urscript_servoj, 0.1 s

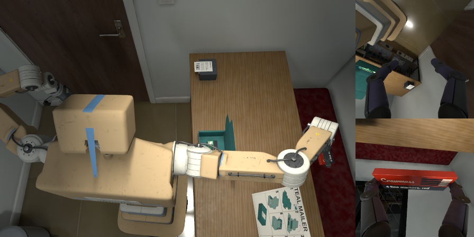R joints 31 106 -51 71 -60 -1 56, 187 -828 384, 10 -44 -89, 99 16 3, 126, tips 0 -81 142, 0 80 142. L joints 107 61 -91 134 -84 10 30, 318 295 404, 15 -15 -98, 71 71 0, 72, tips 0 45 146, 0 -44 147. Torso joints 697. Base. Camera -198 -256 1501, 39 6 -92, 9 -100 -3
servoj([0.5444, 1.8582, -0.8898, 1.2315, -1.0403, -0.0221, 0.9726]) # right
rq_move(0) # right
set_thumb([0.000, -0.081, 0.142]) # right
set_index([0.000, 0.080, 0.142]) # right
servoj([1.8702, 1.0609, -1.5818, 2.3471, -1.4609, 0.1748, 0.5289]) # left
rq_move(109) # left
set_thumb([0.000, 0.045, 0.146]) # left
set_index([0.000, -0.044, 0.147]) # left
set_torso([0.697])
set_base([0.000, 0.000, 0.0000])

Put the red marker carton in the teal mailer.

servoj([0.5584, 1.7678, -0.8458, 1.2578, -1.0656, 0.0076, 1.0283]) # right
set_thumb([0.000, -0.067, 0.148]) # right
set_index([0.000, 0.059, 0.149]) # right
servoj([1.8708, 1.0597, -1.5817, 2.3458, -1.4614, 0.1756, 0.5289]) # left
set_thumb([0.000, 0.044, 0.146]) # left
set_index([0.000, -0.045, 0.147]) # left
set_base([0.000, 0.000, -0.0004])
